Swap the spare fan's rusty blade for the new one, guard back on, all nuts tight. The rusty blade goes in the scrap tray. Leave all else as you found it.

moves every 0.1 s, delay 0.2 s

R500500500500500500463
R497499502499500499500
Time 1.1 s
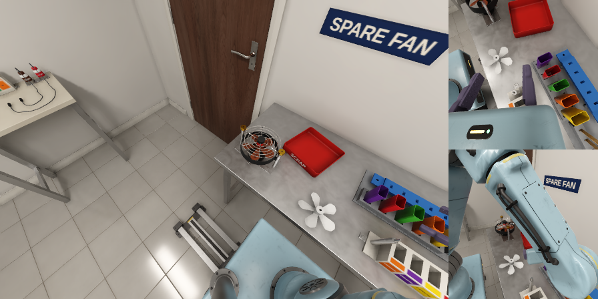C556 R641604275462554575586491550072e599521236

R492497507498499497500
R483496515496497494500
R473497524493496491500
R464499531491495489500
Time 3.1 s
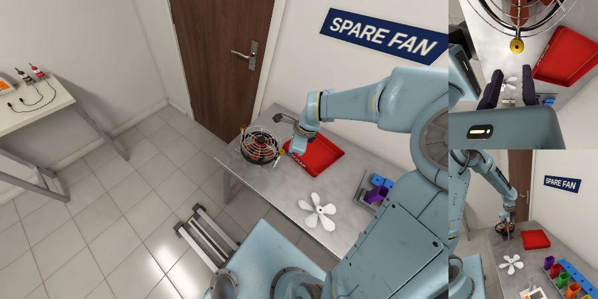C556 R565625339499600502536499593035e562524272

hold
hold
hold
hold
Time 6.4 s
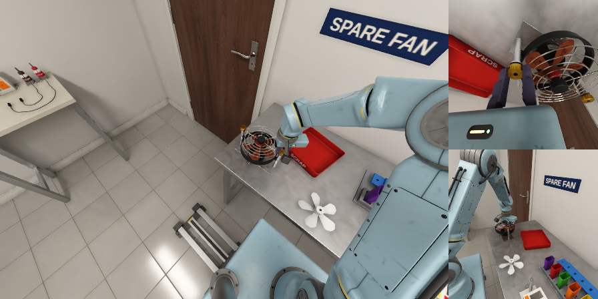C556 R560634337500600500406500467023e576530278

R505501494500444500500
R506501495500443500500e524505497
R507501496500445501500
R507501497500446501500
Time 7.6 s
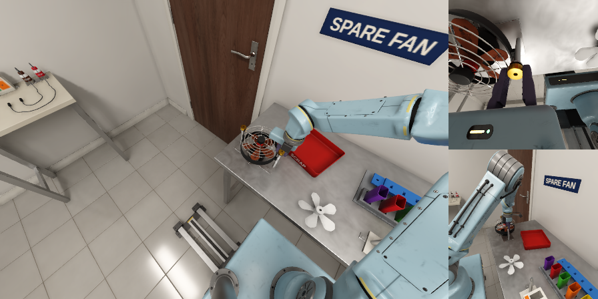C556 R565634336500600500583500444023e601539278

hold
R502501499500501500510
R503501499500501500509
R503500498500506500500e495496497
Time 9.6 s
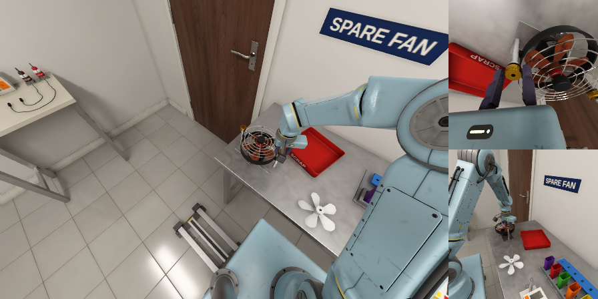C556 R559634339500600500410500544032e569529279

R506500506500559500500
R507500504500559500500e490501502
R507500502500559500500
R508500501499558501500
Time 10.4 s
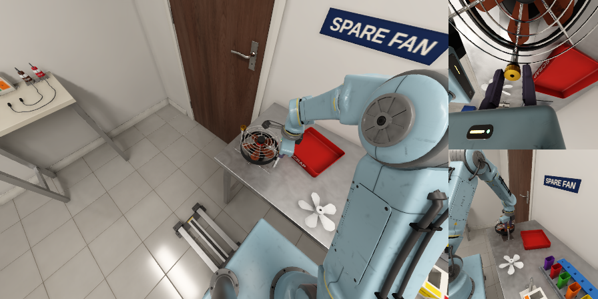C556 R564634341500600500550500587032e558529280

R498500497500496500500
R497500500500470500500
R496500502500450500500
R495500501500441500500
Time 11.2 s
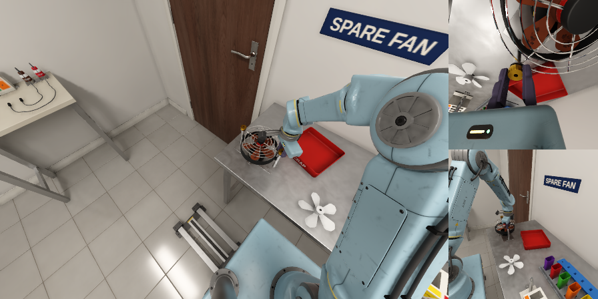C556 R561634340500600499457500590023e564529279

R498500496501439500500
R499500496501440500500
R500500496501441500500
R501500496501441500500
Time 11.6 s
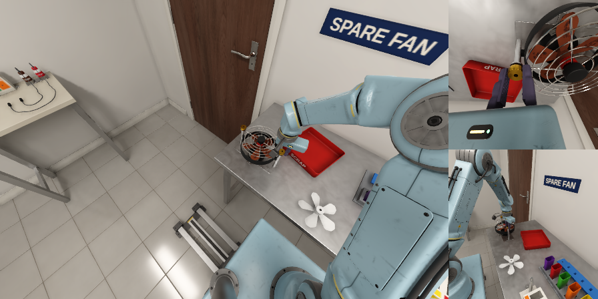C556 R560634338500600499401501511023e571529278

R502500496501442501500
R503500496501442501500
R504500497501442501500e524503497
R504500498501443501500
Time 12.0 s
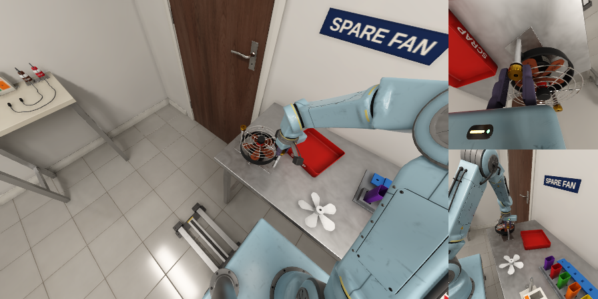C556 R560634336501600499426500432023e578530277

R505500498501443501500
R505500499501443501500
R505500500500444501500
R505500501500445501500
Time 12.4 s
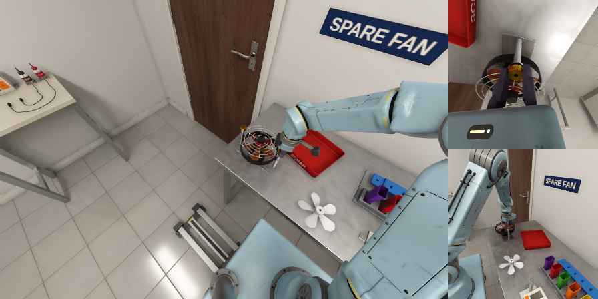C556 R562634335501600500491500400023e587532276

R505500502500447501500
R504500503500448501500
R503500503500448501500e523513503
R502500503500455501500
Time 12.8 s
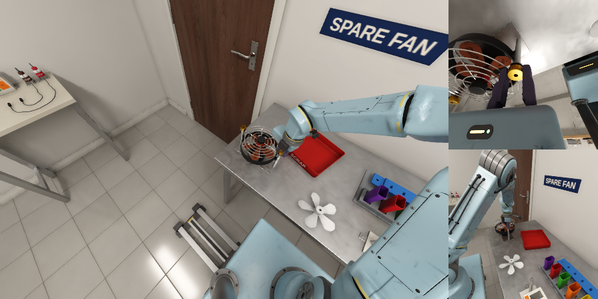C556 R565634336501600500573499432023e595536277

R501500501500474501500
hold
R500500499
hold
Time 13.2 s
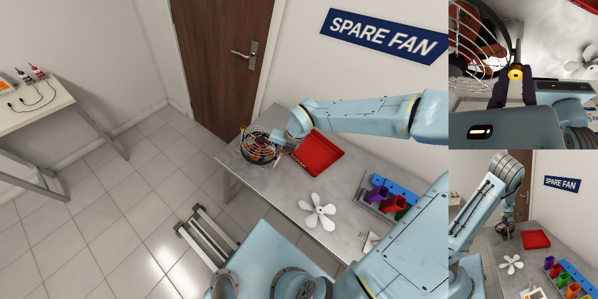C556 R565634337501600500591499459023e600539278

R501500499500500501510
R502500498500500501509
R503500497500507500500
R500500497500527500500e485489496
R496500496500544500500
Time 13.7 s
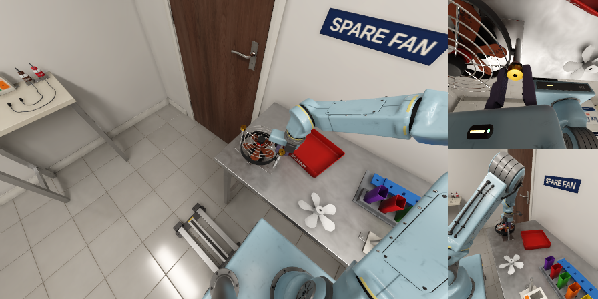C556 R566634336500600500590500456032e600538277

R494500495500551500500
R495500496500553500500
R494500498500555500500
R492499499500553500500
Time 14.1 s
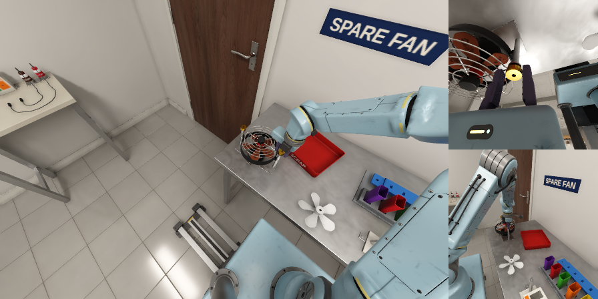C556 R564634334500600500547500412032e591533276

R493500500500554500500
R493500502500554500500
R493500503499554500500
R494500505499556500500
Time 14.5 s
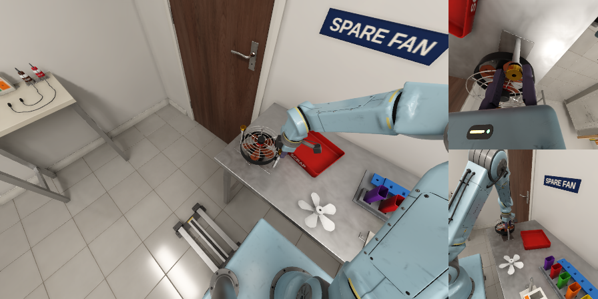C556 R561634334500600500468500405032e582530276

R495500506500556500500
R497500507500556499500
R498499507499556500500
R499500508499558500500
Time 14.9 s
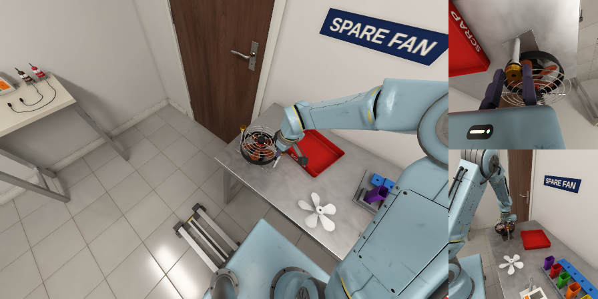C556 R559634337500600500404500470032e574529277

R501500508500560500500
R502500507500559500500
R505500507500559500500
R506500506499559500500
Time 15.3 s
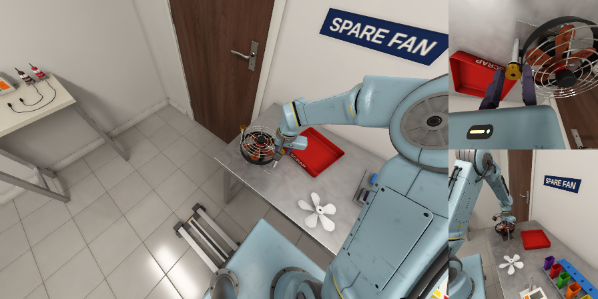C556 R559634340500600500411500546032e566529279

R507500504499559500500
R508500502500558500500
R508500501500555500500e491501500
R506500500500546500500
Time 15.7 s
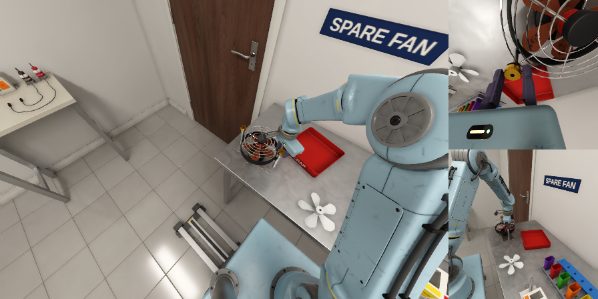C556 R562634342500600500481500598032e560529280

R504500499500532500468
R501500497500517500500
R499500496500500500500
R497500500500473500500
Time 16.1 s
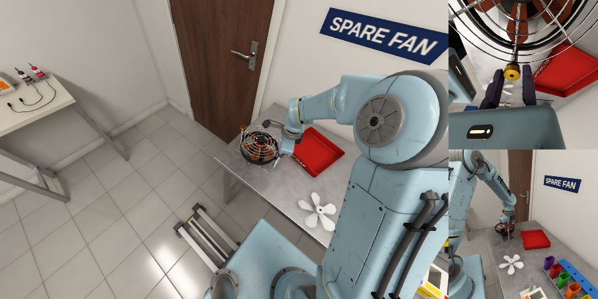C556 R564634341500600500540500592028e557529280

R496500502500451500500
R495500501501442500500
R495500500501440500500
R496500499501440500500
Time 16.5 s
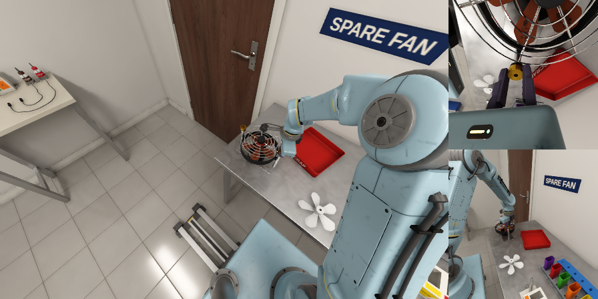C556 R562634341500600499495501600023e561529279

R496500498501438500500
R497500497501439500500
R498500496501439500500
R500500496501439501500
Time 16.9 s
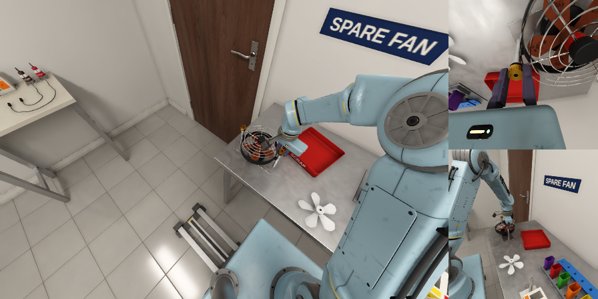C556 R560634339500600499413501550023e567529279

R501500496501440501500
R502500496501441501500
R503500496501441501500
R504500497501441501500
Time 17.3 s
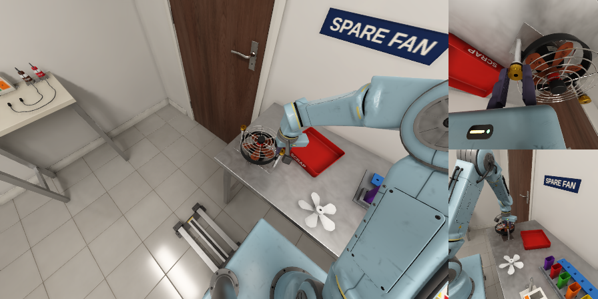C556 R560634337500600499403500475023e574529277

R504500498501442501500
R505500499501442501500
R505500499501443501500
R505500501501443501500
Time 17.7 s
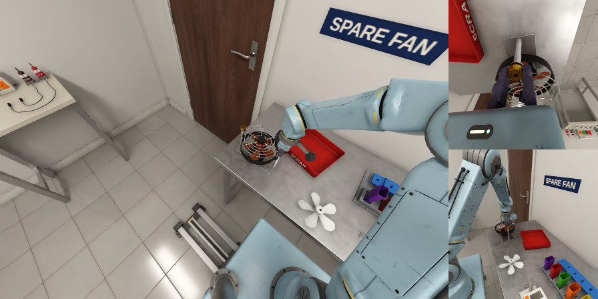C556 R561634335500600499455500411023e582530276

R505500501501445501500e524509501
R505500502501446501500e524510502
R504500503501446501500
R504500504500447501500
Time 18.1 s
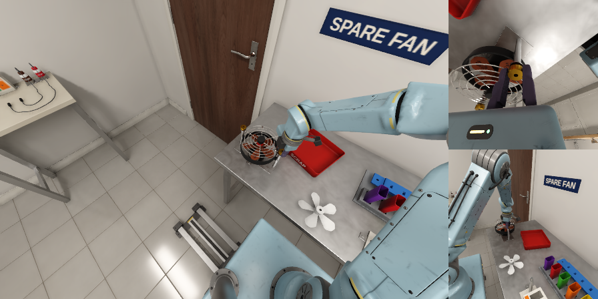C556 R564634335500600500536500407023e592533276

R503500504500446501500e528517505
R502500504500453501500e535523506
R501500502500473501500e525518504
hold
